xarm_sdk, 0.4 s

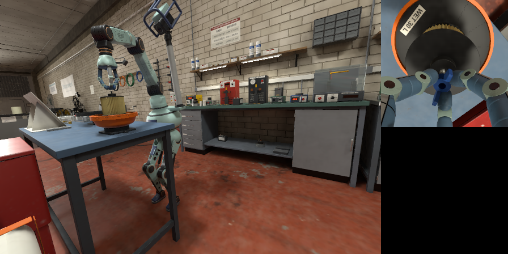R 497 279 1099, 0 1 -100, 97 23 0, 16, tips 0 -17 147, 12 7 146, -15 9 147. Base. Camera 892 1106 1008, -77 -61 -18, -61 79 -7
arm.set_servo_cartesian([496.9, 279.5, 1098.9, 179.7, -0.5, 103.3])
arm.set_gripper_position(99)
arm.move_thumb(0.0, -17.0, 146.9)
arm.move_index(11.6, 7.4, 146.4)
arm.move_middle(-15.4, 9.3, 146.9)
base.move(0.0, 0.0, 0.0)

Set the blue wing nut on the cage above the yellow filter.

arm.set_servo_cartesian([496.6, 280.0, 1082.7, 179.7, -0.5, 103.3])
arm.set_gripper_position(9)
arm.move_thumb(0.0, -14.6, 146.0)
arm.move_index(9.4, 7.1, 145.5)
arm.move_middle(-10.5, 5.5, 144.6)
base.move(0.0, 0.2, 0.0)
